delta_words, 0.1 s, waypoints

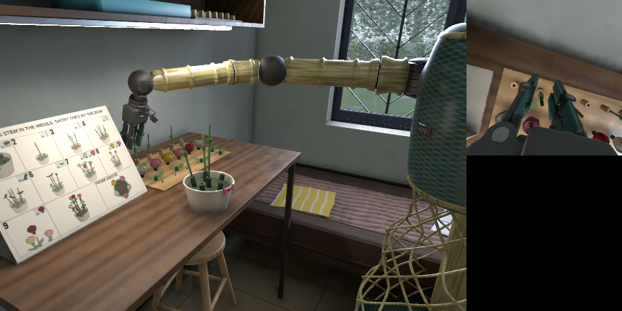R -369 389 1206, -27 95 17, 48 -2 88, 30. Camera 493, 1 34 94, 100 -2 0

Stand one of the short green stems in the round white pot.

R near 1 close 30
